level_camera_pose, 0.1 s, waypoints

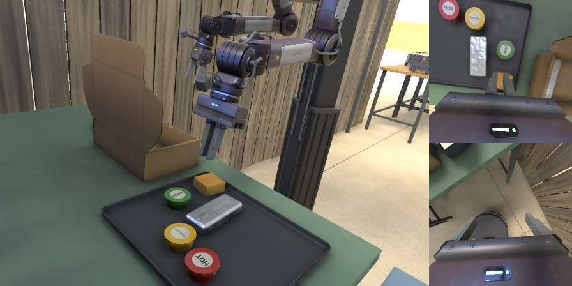R -57 257 1249, -24 97 -9, -32 0 95, 110. L 19 291 636, -17 97 -19, -74 0 67, 12. Base. Camera 408, 4 39 92, 99 -11 0
R486564562476597491468500595110 L505573409483597481426500567012 B500500500

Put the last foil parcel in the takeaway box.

R486564562476597492469500595110 L509573397482597481427500568055 B499500500
